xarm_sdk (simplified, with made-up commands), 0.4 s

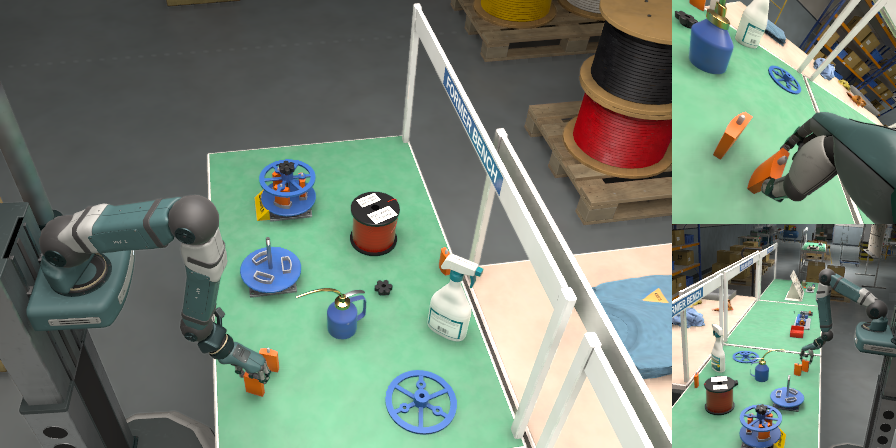R 431 -95 947, 3 6 -100, 92 -38 0, 29, tips 15 16 125, 15 76 126, 6 44 74. Base. Camera 571 -1063 2420, 5 72 -70, 100 -7 0
arm.set_servo_cartesian([430.5, -95.2, 947.1, 179.8, -3.9, 67.6])
arm.set_gripper_position(258)
arm.move_thumb(14.9, 15.5, 124.7)
arm.move_index(15.1, 75.6, 125.8)
arm.move_middle(6.1, 43.7, 74.1)
base.move(0.0, 0.0, 0.0)

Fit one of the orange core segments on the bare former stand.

arm.set_servo_cartesian([430.4, -95.2, 946.0, 180.1, -3.5, 68.1])
arm.set_gripper_position(125)
arm.move_thumb(14.8, 18.9, 124.1)
arm.move_index(15.1, 72.9, 124.8)
arm.move_middle(6.1, 43.7, 70.9)
